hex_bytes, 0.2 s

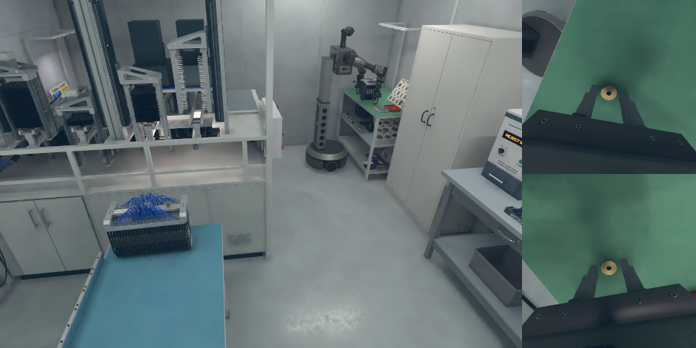R 1398 1228 3761, 0 100 0, 100 0 3, 42. L 1301 1227 4192, -1 100 0, 86 1 50, 40. Base. Camera 1252, 0 51 86, 100 1 0

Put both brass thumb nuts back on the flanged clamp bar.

8047FB84B8008008009F58047FA84D800800800A2C800800800
